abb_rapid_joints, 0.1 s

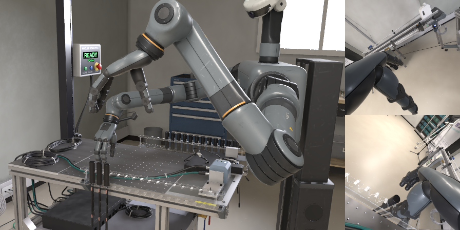R joints 50 54 -52 88 95 -58 -40, 620 -166 96, -1 0 -100, 32 95 0, 56, tips 17 10 123, 27 83 125, 6 83 125, -13 41 66. L joints 14 69 29 128 75 -105 30, 462 393 414, 0 0 -100, -100 0 0, 96, tips 17 13 122, 29 -106 123, 6 -107 125, -18 -107 121. Torso joints 713. Base. Camera 328 1175 570, 3 -98 -21, -100 -3 3
T_ROB_R: MoveAbsJ [49.7,54.3,-51.9,87.6,95.0,-57.8,-40.4], vmax, fine, tool0;
T_ROB_R: g_MoveTo 56.3;
T_ROB_R: Set_thumb [16.7,10.4,123.3];
T_ROB_R: Set_index [26.8,82.8,124.5];
T_ROB_R: Set_middle [5.6,83.5,124.9];
T_ROB_R: Set_ring [-13.1,40.5,66.3];
T_ROB_L: MoveAbsJ [13.6,69.1,28.7,127.6,74.7,-104.9,29.6], vmax, fine, tool0;
T_ROB_L: g_MoveTo 96.0;
T_ROB_L: Set_thumb [16.8,12.7,121.9];
T_ROB_L: Set_index [29.1,-106.0,123.5];
T_ROB_L: Set_middle [5.6,-106.9,124.6];
T_ROB_L: Set_ring [-18.0,-107.0,121.0];
Set_torso [712.5];
Set_base [0.0,0.0,0.0];

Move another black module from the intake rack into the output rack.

T_ROB_R: MoveAbsJ [49.6,54.4,-51.7,87.8,95.0,-57.6,-40.8], vmax, fine, tool0;
T_ROB_R: g_MoveTo 56.6;
T_ROB_R: Set_thumb [16.8,9.7,123.3];
T_ROB_R: Set_index [26.3,83.0,124.5];
T_ROB_R: Set_ring [-13.3,40.4,65.8];
